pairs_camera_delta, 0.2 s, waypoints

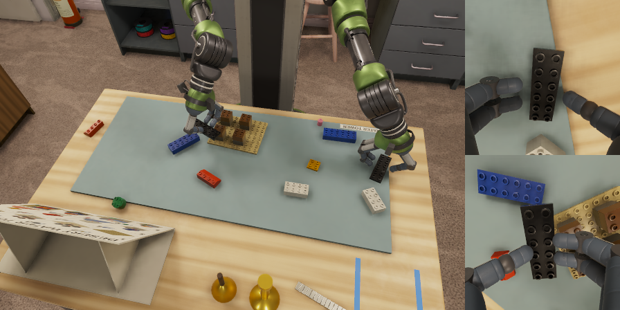R -79 -77 976, 6 61 79, 63 -64 44, 21, tips 0 -19 129, 12 19 131, -12 19 131. L 415 32 942, 6 60 80, 84 40 -37, 43, tips 0 31 130, 12 -29 131, -12 -29 131. Base. Camera 816, -6 -60 -80

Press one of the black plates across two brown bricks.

R: position x=+55 y=-11 z=+13 rotation rx=-1.1 ry=-10.0 rz=-13.7 grip=-15 thumb thumb_x=+0 thumb_y=+8 thumb_z=-4 index index_x=+0 index_y=-6 index_z=-2 middle middle_x=+0 middle_y=-5 middle_z=-2 | L: position x=+1 y=+4 z=+5 rotation rx=+0.1 ry=+0.3 rz=+0.2 grip=-10 thumb thumb_x=+0 thumb_y=-4 thumb_z=+0 index index_x=+0 index_y=+4 index_z=+0 middle middle_x=+0 middle_y=+5 middle_z=+0 | base forward=+1 left=+0 turn_left=+0.0
